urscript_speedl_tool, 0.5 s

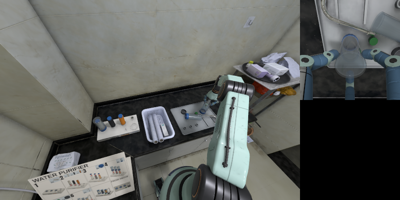R 525 696 588, 0 100 0, -97 0 25, 50, tips 0 -33 146, 29 18 146, -28 16 146. Base. Head -16 48. Camera 827, 0 74 67, 100 0 0

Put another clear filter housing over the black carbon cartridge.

speedl(in_tool([0.014, 0.046, -0.083, 0.00, 0.00, 0.00]), a=5)
rq_move(192)
set_thumb([0.000, 0.000, 0.000])
set_index([0.000, 0.000, 0.000])
set_middle([0.000, 0.000, 0.000])
set_base([0.000, 0.000, 0.000])
set_head([0.00, 0.00])
